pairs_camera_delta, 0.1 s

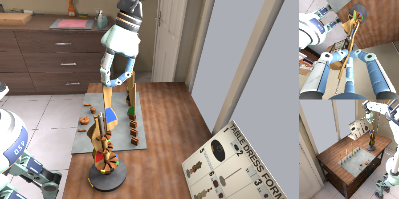R -112 -49 508, -37 84 38, 60 54 -60, 1, tips 0 -10 146, 6 5 144, -5 5 145. Base. Camera 717, 7 -79 -61

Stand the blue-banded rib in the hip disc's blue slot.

position x=+1 y=+1 z=+1 rotation rx=+1.0 ry=+0.7 rz=+1.2 grip=+8 thumb thumb_x=+0 thumb_y=+18 thumb_z=-11 index index_x=-18 index_y=-12 index_z=-13 middle middle_x=+19 middle_y=-13 middle_z=-15
